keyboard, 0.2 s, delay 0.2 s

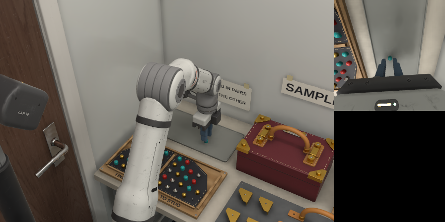R 88 1010 1038, 0 100 0, 54 0 84, 20. Camera 1849, -3 65 76, 100 5 0

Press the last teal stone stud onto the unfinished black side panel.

-
